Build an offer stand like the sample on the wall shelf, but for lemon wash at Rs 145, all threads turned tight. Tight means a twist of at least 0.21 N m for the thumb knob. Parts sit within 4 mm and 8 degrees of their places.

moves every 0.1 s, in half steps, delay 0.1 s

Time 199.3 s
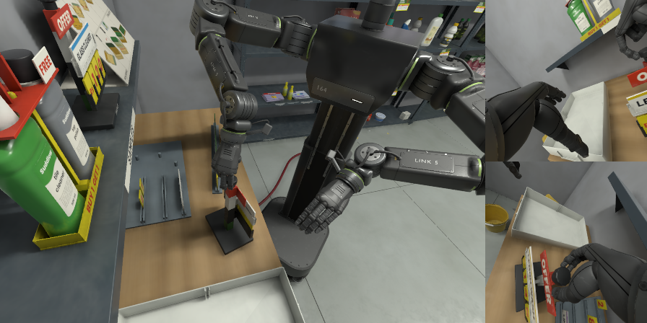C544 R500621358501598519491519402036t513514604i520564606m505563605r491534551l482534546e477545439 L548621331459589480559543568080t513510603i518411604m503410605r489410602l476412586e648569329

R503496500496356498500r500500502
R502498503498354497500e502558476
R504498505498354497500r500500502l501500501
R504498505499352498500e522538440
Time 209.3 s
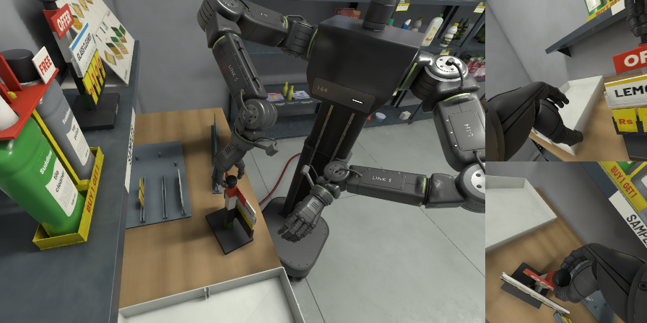C544 R500621357513598512422518440034t512515604i520561605m505562605r491536547l482535543e483539430 L537649338448585487537536586047t513489605i518431606m503428605r490431602l477429592e630594336

R502500503499356498500i500502500r500498505l500499504 L447600526517482515500t500501500i500500499m500501500e434576553
R504498502499356498500r500499503l500499503e473536543 L445586520511486512500t500502500m500501500e434562553
R506498501497356500500r500500502 L443570511i500499500
R504498502497356500500r500500502l500500501 L442556506504496505500
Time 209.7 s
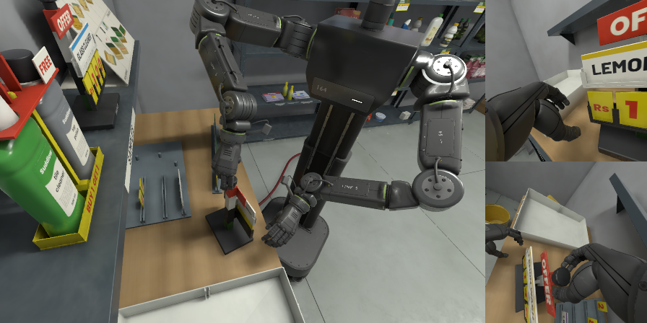C544 R500621358501598519493519402036t512515604i520564605m505564605r491534552l482533547e477545439 L527666342442581489525530592044t513488605i518432605m503431605r490432602l477430591e620606344

R503498500498354497500l501500501 L446544501
R504498502499354496500r500500502l501500501 L456532501
R505498504499354496500r500500502l501500501e513554455 L470520500
R506498505499354498500l500500501e524532439
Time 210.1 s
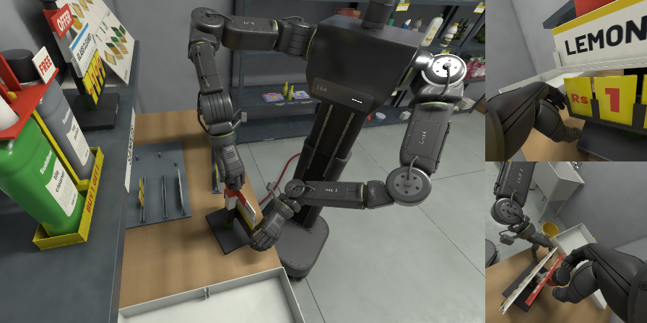C544 R499621358487598514569519430036t512515604i520564605m505564605r492534554l482533548e477556437 L518674343441580489523530593045t513489605i518432605m503432605r490432602l477430591e612610350

R506498505499354498500l500500501e534516426
R507496502499372498500r500500501l500500501e539498425
R505498504499414498500l500500501 L503500500
hold
